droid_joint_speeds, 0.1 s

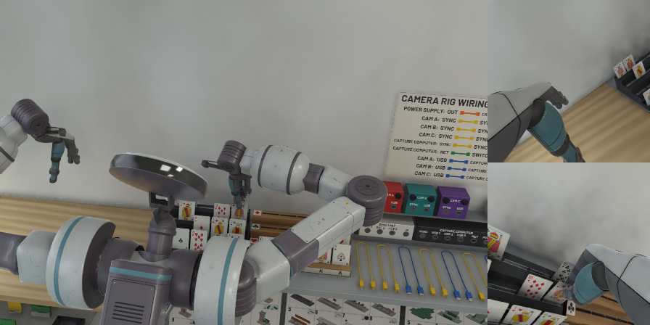R joints 141 45 -91 123 -110 94 -96, 682 -110 151, -5 -7 -100, 99 -15 -4, 0, tips 21 48 153, 25 65 155, 9 54 87. L joints 123 96 -45 128 96 -92 34, 490 450 305, 0 0 -100, -100 0 0, 119, tips 21 14 152, 30 -130 154, 6 -130 154. Torso joints 281. Camera -953 -417 1117, 89 16 -44, 20 -98 4

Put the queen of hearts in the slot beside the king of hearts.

[0.12, -0.05, 0.12, -0.20, 0.16, 0.08, -0.18, 1.00, 0.000, 0.000, 0.000, 0.000, 0.000, 0.000, 0.000, 0.000, 0.000, 0.00, -0.01, 0.00, 0.00, 0.00, 0.00, 0.00, 0.00, 0.000, 0.000, 0.000, 0.000, 0.000, 0.000, 0.000, 0.000, 0.000, 0.000]
